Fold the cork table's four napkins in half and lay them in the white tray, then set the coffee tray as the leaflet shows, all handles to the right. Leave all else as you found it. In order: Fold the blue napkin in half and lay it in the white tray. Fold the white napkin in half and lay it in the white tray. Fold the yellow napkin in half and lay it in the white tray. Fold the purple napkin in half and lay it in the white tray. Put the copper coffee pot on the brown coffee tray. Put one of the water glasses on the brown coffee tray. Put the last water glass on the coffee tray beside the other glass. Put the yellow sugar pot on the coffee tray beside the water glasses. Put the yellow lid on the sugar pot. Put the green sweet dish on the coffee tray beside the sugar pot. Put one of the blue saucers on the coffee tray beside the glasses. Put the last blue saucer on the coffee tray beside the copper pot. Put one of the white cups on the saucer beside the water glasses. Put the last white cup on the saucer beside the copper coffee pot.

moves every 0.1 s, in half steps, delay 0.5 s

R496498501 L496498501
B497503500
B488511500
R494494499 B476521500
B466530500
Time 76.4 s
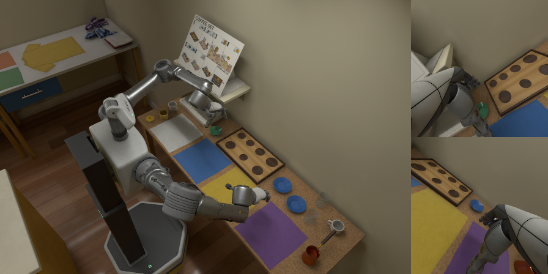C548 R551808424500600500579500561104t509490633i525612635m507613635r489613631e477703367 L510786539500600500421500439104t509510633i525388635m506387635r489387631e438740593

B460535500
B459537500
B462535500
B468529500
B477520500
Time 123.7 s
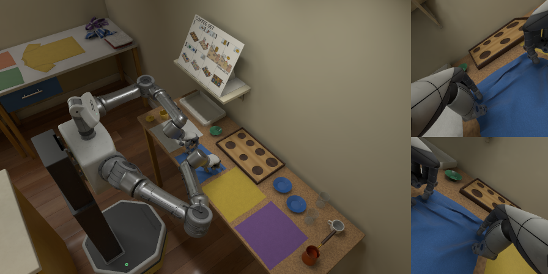C548 R501832493494600504579503562008t516533633i517567634m507547579r489543570e487773386 L476832528502600493420498441007t516466634i517433635m507452580r489457571e409763590

hold
hold
R498506500 L496506499
R498516500500498500500 L496514499
R498520500 L498518500
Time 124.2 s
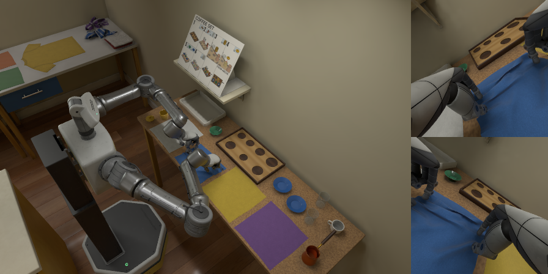C548 R501832494494600504579502562011t515532634i516570635m507548580r489544572e487773387 L476832529502600493420498441007t516466634i517433635m507453580r489457571e408763590

R498518498 L498518500
hold
R496502501 L496502499
hold
hold
L498500500
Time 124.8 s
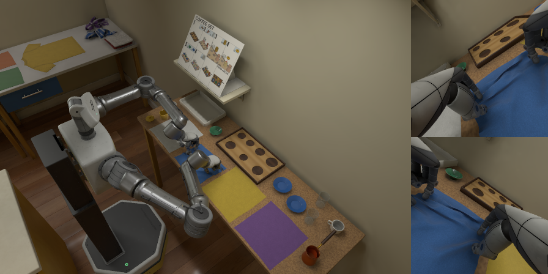C548 R501835494493600504578503563011t515531634i516570635m507547580r489544571e487775387 L476835529502600493420498441007t516466634i517433635m507453580r489457571e409765590

R498502500 L498502500
R498504500
R496506501 L496502501
R496506501 L498504500
R496508499 L498506500
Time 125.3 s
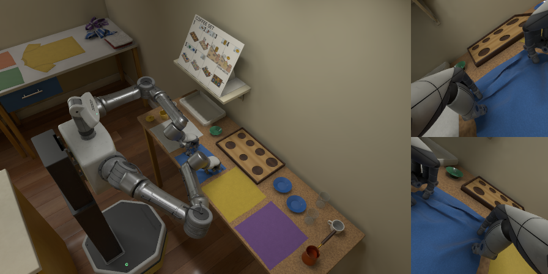C548 R501837494494600504578503562011t515531634i516570635m507547580r489544571e487776387 L476836529502600493420498441007t516466634i517433635m507453580r489457571e409766590

L498506498
L498508498
R496506501
Li499499501
L498506500
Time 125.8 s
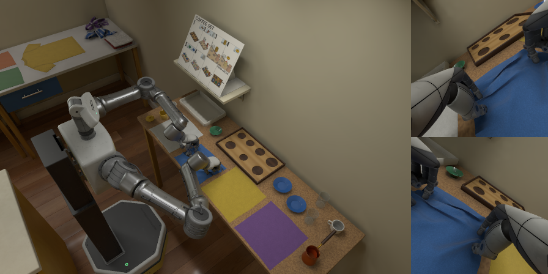C548 R501837494494600504578502562011t515531634i516570635m507547580r489544571e487777387 L476837529502600493420498441007t516466634i517433635m507453580r489457571e409766590

R496504501
Ri500501501 L496506499498500502500
L496506499
hold
Li499498501
Ri500502500
Rt500501500i500498500 Lt500498500i500501500
Rt501504500i501495500 Lt501495500i501505500
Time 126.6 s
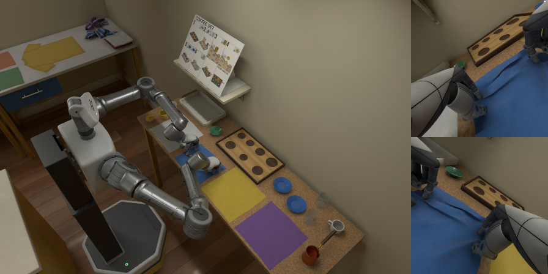C548 R501837494494600504578502562011t515531634i516570635m507547580r489544571e487777387 L476837529502600493420498440007t516466634i517434635m507453580r489457571e409767589

Lt501495500i501506500
R496504499t501504501i501494500 Lt501495500i501506500
Rt501503500i501493499 Lt501495500i500502499
Rt501504500i501497499 Lt501496500
Rt501505500i500497499 Lt501496500
Lt501496500
Rt500504500 L496506499t501496500
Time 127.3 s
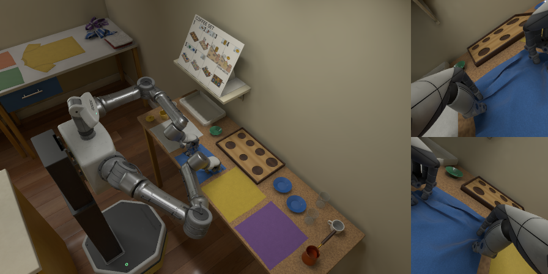C548 R502837494494600504578502562007t516534634i516568636m507547580r489544571e487777387 L476837529503600493420498440001t517461634i517436636m507453580r489457571e409766589

Rt501505500 Lt500496500
Lt500497500
Rt501504500 Lt500495498i501508498m500500499r500500499
Rt501504500 L495508497t501490496i502513496m500500496r500500497
Rt501505500 Lt501487494i503517494
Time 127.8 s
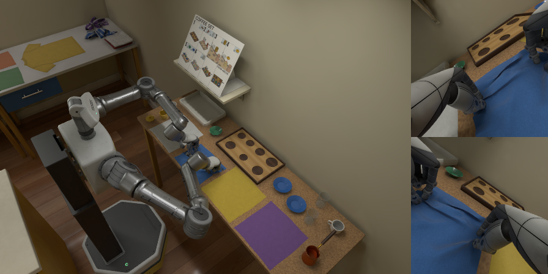C548 R502837494494600505578502562001t517540635i516568636m507547580r489544571e487777387 L476837529503600493420498440000t518455635i517435636m507453580r489457571e409766589

Rt500503499i501493499 Lt501487495m500500497r500500497
Rt501508497i502487497m500500498r500500498 Lt501488495m500500497r500500497
Rt501512495i503482494m500500496r500500497 Lt501488495m500500497r500500497
Rt501511495i503484494r500500497 Lt501488495m500500497r500500497
Rt500510496m500500497r500500497 Lt501488495m500500497r500499497
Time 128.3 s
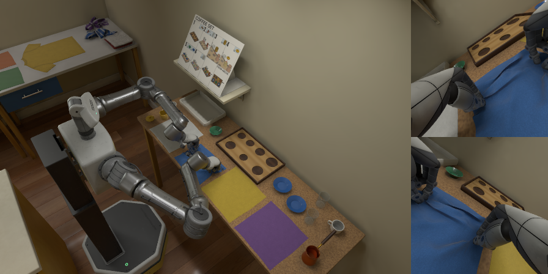C548 R502837494494600504578502562000t518547635i516568636m507547580r489544571e487777386 L476837529502600493420498440000t518451634i517436636m507453577r489457569e409766589

Rt500509496m500500497r500500497 L493508497t501488495m500500497r500499497
Rt500509496m500500497r500500497 Lt501488495m500500497r500499497
Rt500509496m500500497r500501497 Lt501488495m500500497r500499498
R496504499t500509496m500500497r500501497 Lt501488495m500499497r500499498
Rt500509496m500500497r500501497 Lt501488495r500498499
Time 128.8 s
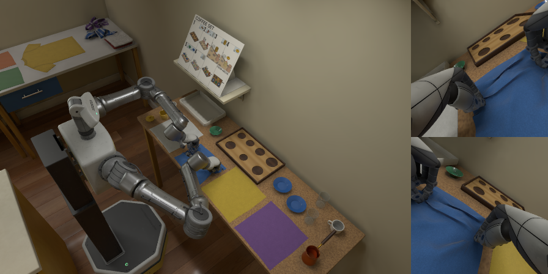C548 R502838494494600504578502562000t519552633i517563635m507547577r489544568e487777386 L476837529502600493420498440000t518451634i517437635m507452573r489456565e409766589

Rt500509496m500500497r500501497 Lt501488495
Rt500509496m500500497 Lt501488495
Rt500509496m500501498r500501499 Lt501488495
Rt500509496m500501498r500501499 Lt501488495
R494498499t500509496 L495502497t501488495
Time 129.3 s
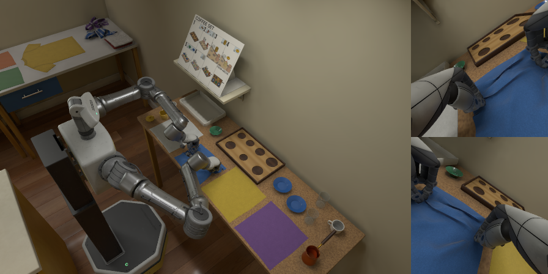C548 R502838494494600504578502562000t519552633i517563635m507548572r489545563e487777386 L476837529503600493420498440000t518451634i517437635m507452568r489454561e409766589

R494492499t500509496 L495496497t501488495
R496482501t501510496 L495486497t501487495
R498474500t501510496 L496476499t501487495
R498470500t501510496 L496470501t501487495
R498470500t501510496 L498470500t501487495
R496476501t499497502i499499501m499498513r500497511 L498476500t501487495
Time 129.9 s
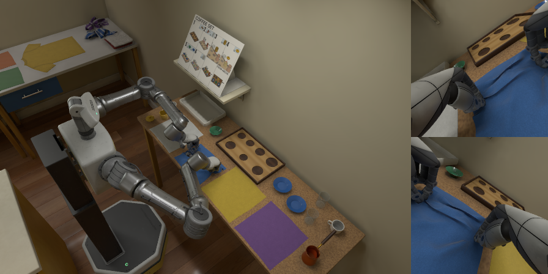C548 R501838494494600504578502562000t519552633i518562635m507549568r489546560e487777386 L476837529502600493420498440000t518452634i517437635m507451568r489453560e409766589

Ri500497501 Lt501487495
Rt499496501i500495500 Lt501487495
R498498500i501492499 L498498500t501487495
Rt500503499i501493498m500501499 Lt501487495
Rm500500497r500500498 Lt501487495
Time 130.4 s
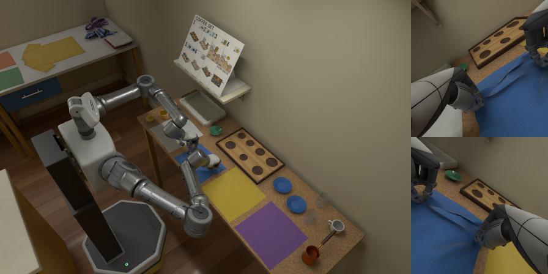C548 R501831494494600504578502562000t519551633i518562635m507549568r489546560e487773386 L476832529502600493420497441000t518452634i517437635m507451568r489453560e409763590

Rm500500497r500500497 Lt501487495
Rm500500497r500500497 Lt501487495
Rt500504498m500500497r500501497 Lt501487495
Lt501487495
Rm500500498 Lt501487495
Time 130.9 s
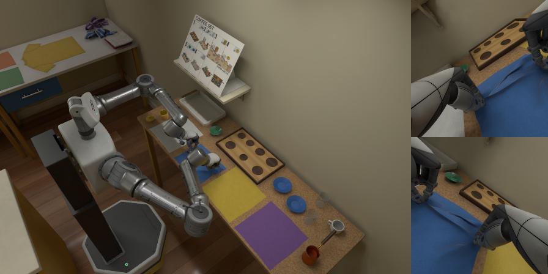C548 R501830494493600504578503563000t518546635i517558636m506547580r489543571e487772386 L476830529502600493420497441000t518452634i517437635m507451568r489453560e409762590

Rr500500499 Lt501487495
R496496501 L496496501t501487495
R496490501t501503499 L496492501t501487495
R498484500 L498484500t501487495
R498478500i501496499 L498478500t501487495
R498474498 L496474501t501487495
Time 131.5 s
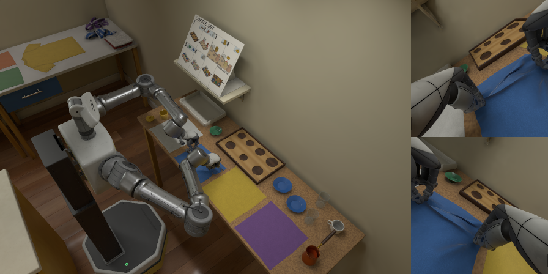C548 R501830494494600504578503562000t518547634i517559636m506547574r489545566e487772386 L476830529502600493420497441000t518452634i517437635m507451568r489453560e409762590

R496474499 L496474499t501487495
R496474501 L498474498t501487495
R498474500 L498474500t501487495
R498478500 L498478500t501487495
R498484500 L498484500t501487495
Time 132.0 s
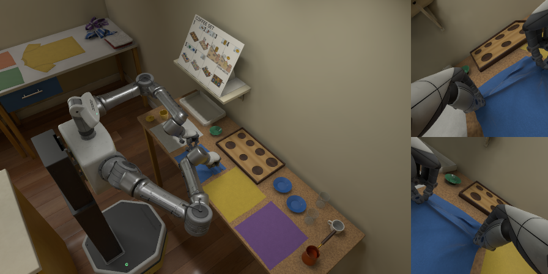C548 R501827494494600504578503562000t518546634i518559636m506547574r489544565e487770386 L476828529502600493420497441000t518452634i517437635m507451568r489453560e408760590

R498490500 Lt501487495
Lt501487495
Lt501487495
Lt501487495
Rt501503499i501497499 Lt501487495
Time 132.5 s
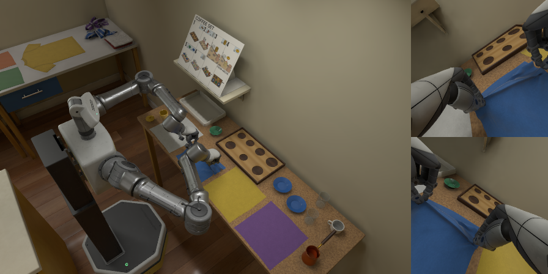C548 R501821494494600504578502563000t518546634i518559636m506547574r489544565e487766386 L476821529502600493420497441000t518452634i517437635m507451568r489453560e408756590

R496500501t500500499i500499499 Lt501487495
R496506501t499492500i499506500m500500503r500499503 Lt501487495
R498512500t497484500i498512500m500500505r500499505 Lt501487495
R500516500t497484500i498513500m500500505r500499505 Lt501487495
R498518502i499509500r500500503 Lt501487495
R498520502 Lt501487495
R498520502502500498500 Lt501487495
R498522502 Lt501487495
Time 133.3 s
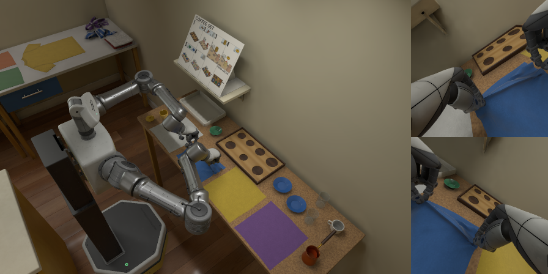C548 R501821494494600504578503563000t518544634i518560636m506547575r489544566e487766386 L476821529502600493420497441000t518452634i517437635m507451568r489453560e408756590

R498522502 Lt501487495
R498522502t500501500 Lt501487495
R498522502 Lt501487495
R498522502 Lt501487495
R498518502 Lt501487495
